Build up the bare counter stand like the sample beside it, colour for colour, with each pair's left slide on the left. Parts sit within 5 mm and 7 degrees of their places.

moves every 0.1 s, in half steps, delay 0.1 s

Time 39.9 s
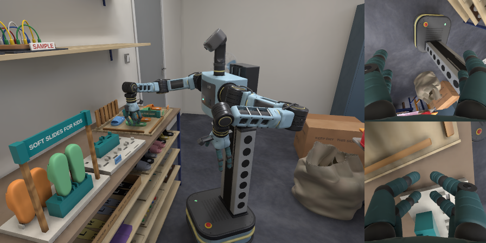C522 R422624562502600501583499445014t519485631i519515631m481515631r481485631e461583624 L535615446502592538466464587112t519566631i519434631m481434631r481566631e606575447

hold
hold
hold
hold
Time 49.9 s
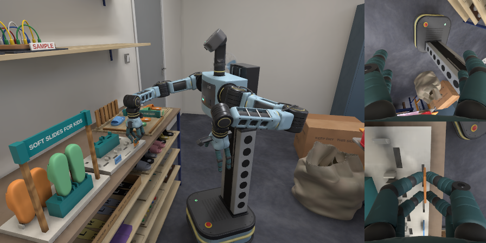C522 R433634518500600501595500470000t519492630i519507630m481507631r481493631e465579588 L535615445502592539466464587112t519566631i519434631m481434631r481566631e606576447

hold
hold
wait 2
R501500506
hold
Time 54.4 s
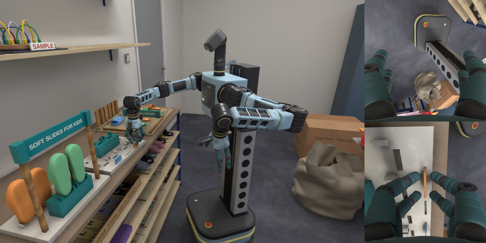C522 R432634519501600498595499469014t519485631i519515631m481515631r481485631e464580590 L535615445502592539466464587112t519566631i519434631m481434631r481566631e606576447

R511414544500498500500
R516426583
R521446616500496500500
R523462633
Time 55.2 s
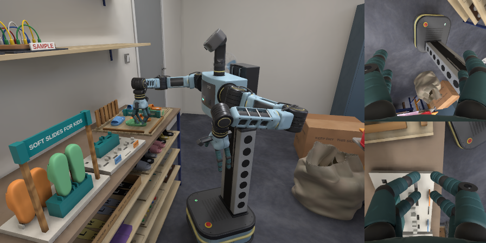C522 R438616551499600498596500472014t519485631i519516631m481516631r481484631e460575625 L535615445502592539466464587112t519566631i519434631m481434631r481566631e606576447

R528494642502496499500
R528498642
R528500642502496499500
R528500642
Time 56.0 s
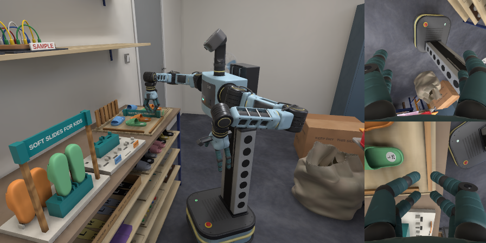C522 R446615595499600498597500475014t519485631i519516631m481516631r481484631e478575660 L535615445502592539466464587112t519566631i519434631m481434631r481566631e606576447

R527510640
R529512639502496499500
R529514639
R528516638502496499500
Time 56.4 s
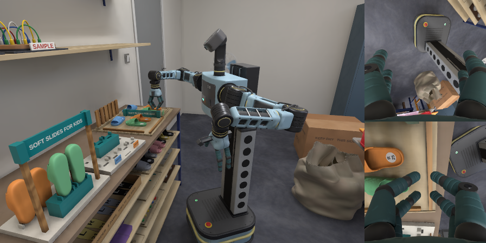C522 R450617618499600498597500477014t519485631i519516631m481516631r481484631e498571675 L535615445502592539466464587112t519566631i519434631m481434631r481566631e606576447

R528520638
R527524636502496499500
R527536631503496501500e594476510
R524546622503496501500e578484505
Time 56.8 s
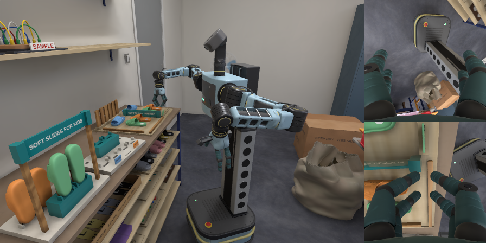C522 R454621640500600498598500479014t519485631i519516631m481516631r481484631e518565681 L535615445502592539466464587112t519566631i519434631m481434631r481566631e606576447

R518558586
R512564551
R504550520
hold
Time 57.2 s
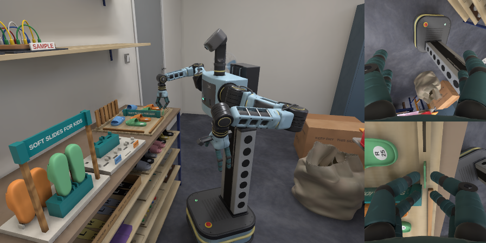C522 R457631654500600499598500481014t519485631i519516631m481516631r481484631e527562681 L535615445502592539466464587112t519566631i519434631m481434631r481566631e606576447

hold
hold
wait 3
R501500497
hold
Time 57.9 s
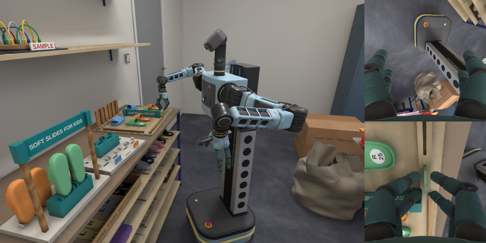C522 R457632655499600500598500480014t519485631i519516631m481516631r481484631e527562681 L535615445502592539466464587112t519566631i519434631m481434631r481566631e606576447

R501500497
hold
hold
hold
R502516499
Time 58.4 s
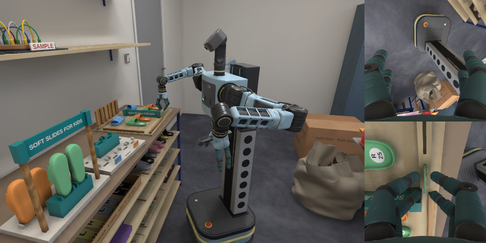C522 R457632654499600500598500480014t519485631i519516631m481516631r481484631e527562681 L535615445502592539466464587112t519566631i519434631m481434631r481566631e606576447

R500530500502498499500
R500538500
R501534502
R501522502
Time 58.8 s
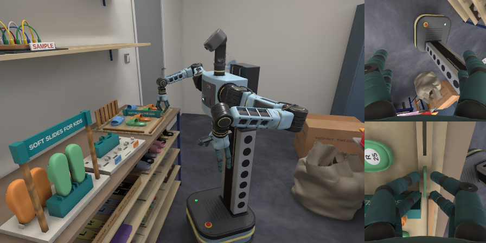C522 R456637654500600500598500481014t519485631i519516631m481516631r481484631e525563681 L535615445502592539466464587112t519566631i519434631m481434631r481566631e606576447

R503512501
hold
Rt500505500i500496500m500494500r500506500
hold
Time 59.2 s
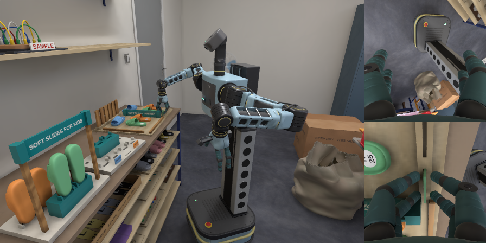C522 R457639654500600500598500481013t519486631i519515631m481515631r481485631e525563681 L535615445502592539466464587112t519566631i519434631m481434631r481566631e606576447

Rt500505500i500496500m500494500
Rt500505500i500496500m500494500r500506500
Rt500505500i500496500m500494500r500506500
Rt500505500i500496500
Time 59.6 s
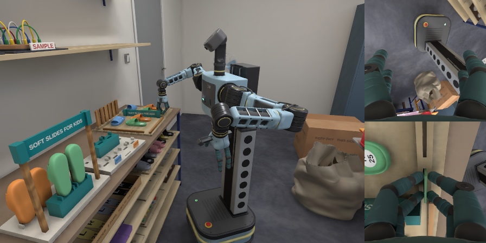C522 R457639654500600500598500481002t519492631i519511631m481509632r481491632e525563681 L535615445502592539466464587112t519566631i519434631m481434631r481566631e606576447

Rt500500499i500498500m500499499r500500499
Rt500505497i500492496m500489494r500510495
Rt500511494i500484492m500481490r500518490
Rt500515492i500478488m500476486r500524486
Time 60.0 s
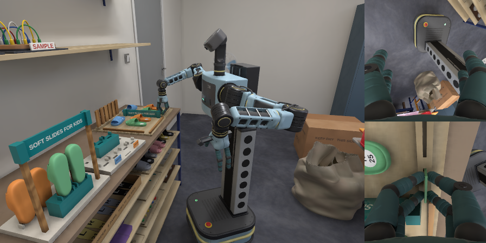C522 R457639654500600500598500481000t519493630i519509630m481507631r481492631e525563681 L535615445502592539466464587112t519566631i519434631m481434631r481566631e606576447

R500496500t500514493i500480489m500477487
R500484500r500523487
R500466500
R502444499
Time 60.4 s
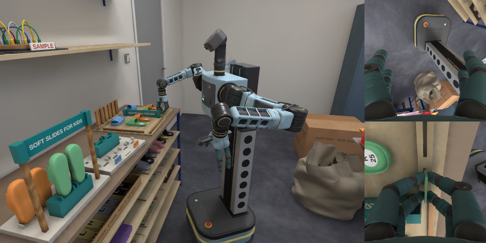C522 R456637654500600500598500481000t519494630i519508630m481507631r481493631e525563681 L535615445502592539466464587112t519566631i519434631m481434631r481566631e606576447

R503426501
R503410501e516500500
R502400499e510508501
R502406499e505508502
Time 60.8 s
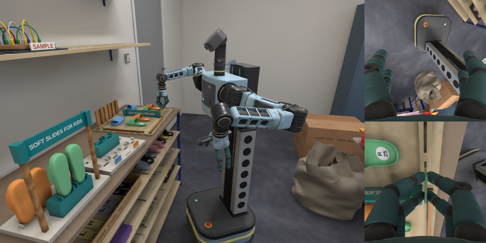C522 R457625654500600500598500481000t519494630i519508630m481507631r481493631e527562681 L535615445502592539466464587112t519566631i519434631m481434631r481566631e606576447

R501420502
R501450502
hold
R500492500
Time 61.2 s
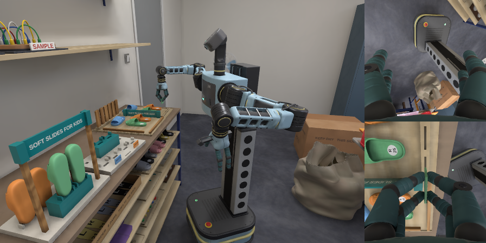C522 R457613654500600500598500481000t519494630i519508630m481507631r481493631e528563681 L535615445502592539466464587112t519566631i519434631m481434631r481566631e606575447

hold
hold
hold
B499498506
B497493516
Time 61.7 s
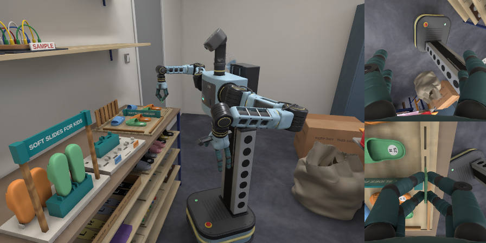C522 R456613654500600500598500481000t519494630i519508630m481507631r481493631e527563681 L535615445502592539466464587112t519566631i519434631m481434631r481566631e607575447

B495488529
B493483540
B491478550
B490474559
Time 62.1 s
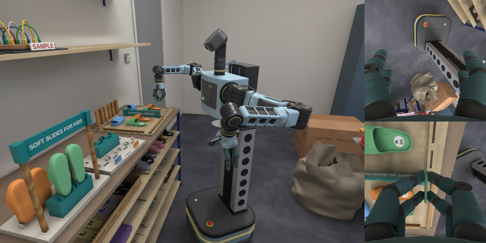C522 R449613649500600500600500491000t519494630i519508630m481507631r481493631e515563684 L547615449498592539458464583112t519566631i519434631m481434631r481566631e620575460

B489471566
B489469572
B488467577
B488466580
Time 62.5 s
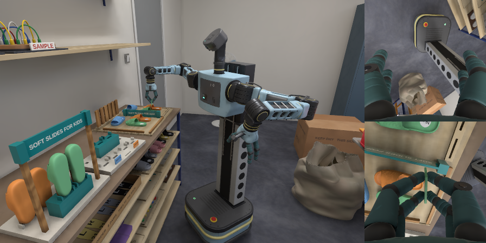C522 R436613641500600500600500508000t519494630i519508630m481507631r481493631e497563686 L567615460492592538444464575112t519566631i519434631m481434631r481566631e635575480

B487465580
B487466578
B488467575
B489470570
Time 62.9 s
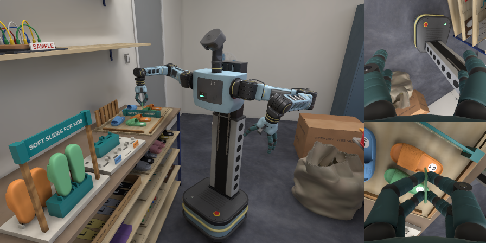C522 R421613624500600500595500531000t519494630i519508630m481507631r481493631e470563682 L591615479483592535428464560112t519566631i519434631m481434631r481566631e652575515

B490473563
B491476555
B492480546
B494485535
